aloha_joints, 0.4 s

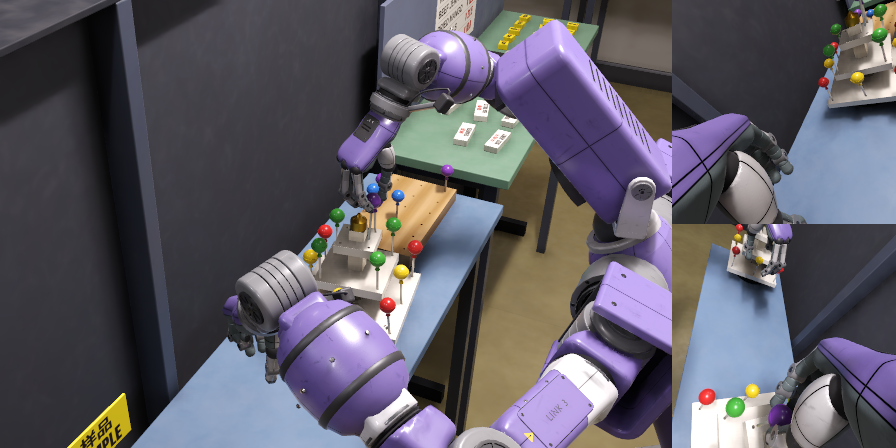R joints 144 25 -76 92 104 -85 12, 490 12 273, -9 -15 -99, 50 85 -17, 17, tips 16 30 125, 24 61 126, 6 63 125, -10 43 55. L joints 142 81 -83 98 109 -79 -20, 489 360 216, 0 0 -100, -77 64 0, 42, tips 15 -18 124, 24 -75 126, 6 -75 126, -10 -41 66. Torso joints 300. Camera 50 1063 980, 36 -75 -55, -90 -44 2
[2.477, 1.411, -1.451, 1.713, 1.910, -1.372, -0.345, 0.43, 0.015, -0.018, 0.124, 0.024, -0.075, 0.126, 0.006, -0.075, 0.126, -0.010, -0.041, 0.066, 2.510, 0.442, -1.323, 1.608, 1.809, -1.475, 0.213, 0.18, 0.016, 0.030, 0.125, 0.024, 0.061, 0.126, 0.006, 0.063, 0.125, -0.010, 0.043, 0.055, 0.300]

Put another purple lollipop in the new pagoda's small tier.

[2.477, 1.411, -1.451, 1.713, 1.909, -1.373, -0.344, 0.44, 0.015, -0.018, 0.124, 0.024, -0.076, 0.126, 0.006, -0.075, 0.126, -0.010, -0.041, 0.065, 2.503, 0.442, -1.325, 1.611, 1.806, -1.475, 0.214, 0.02, 0.019, 0.040, 0.122, 0.023, 0.056, 0.124, 0.006, 0.059, 0.124, -0.010, 0.043, 0.055, 0.300]
